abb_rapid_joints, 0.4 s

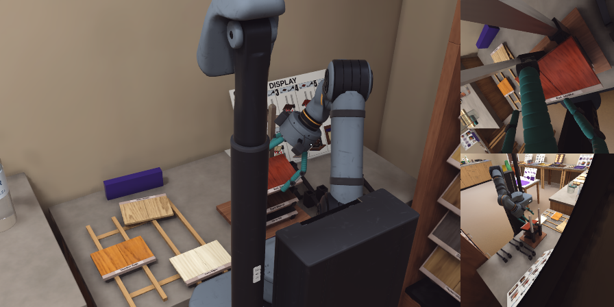R joints 87 -54 25 107 24 67 -83, 450 -206 195, 30 48 -82, 17 -88 -45, 127. Torso joints 704. Base. Camera -567 495 1037, 73 -43 -53, -51 -86 0
MoveAbsJ [87.0,-53.8,24.8,107.0,23.9,67.3,-83.2], vmax, fine, tool0;
g_MoveTo 126.9;
Set_torso [703.6];
Set_base [0.0,0.0,0.0];

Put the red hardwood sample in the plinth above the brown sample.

MoveAbsJ [85.8,-53.7,27.0,106.3,25.1,65.2,-83.4], vmax, fine, tool0;
g_MoveTo 122.0;
Set_base [0.0,-0.1,0.0];
